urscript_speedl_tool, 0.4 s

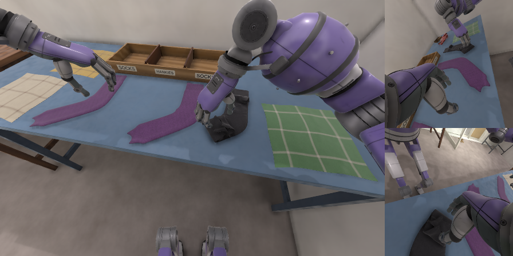R 82 296 255, 30 94 14, -86 33 -38, 58, tips 15 11 125, 21 83 126, 4 83 126, -13 84 122. L -271 232 306, 0 100 0, -92 0 -40, 50, tips 15 -14 124, 21 -79 125, 4 -79 125, -12 -79 122. Base. Head 0 54. Camera 374, 0 81 59, 100 0 0

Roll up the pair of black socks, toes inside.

speedl(in_tool([0.003, -0.009, 0.046, -0.32, 0.01, 0.04]), a=5) # right
rq_move(66) # right
set_thumb([0.000, -0.016, 0.000]) # right
set_index([0.000, 0.015, 0.000]) # right
set_middle([0.000, 0.015, 0.000]) # right
set_ring([0.000, 0.015, 0.000]) # right
speedl(in_tool([0.000, 0.000, 0.000, 0.00, 0.00, 0.00]), a=5) # left
rq_move(123) # left
set_thumb([0.000, 0.000, 0.000]) # left
set_index([0.000, 0.000, 0.000]) # left
set_middle([0.000, 0.000, 0.000]) # left
set_ring([0.000, 0.000, 0.000]) # left
set_base([0.000, 0.000, 0.000])
set_head([0.00, 0.00])
